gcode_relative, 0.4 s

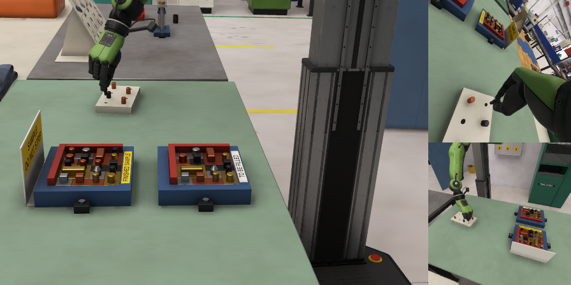R 57 -742 73, -15 -15 -98, 87 -49 -6, 1, tips 15 33 124, 17 55 126, 7 44 63, -10 42 57. Base. Camera 1586 -701 558, -91 16 -39, 15 99 4

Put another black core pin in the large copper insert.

G91 G1 X52.8 Y-19.1 Z19.0 A-3.9 B-1.5 C2.6 S0.0
M100 (ring) -1.0 1.2 -1.1
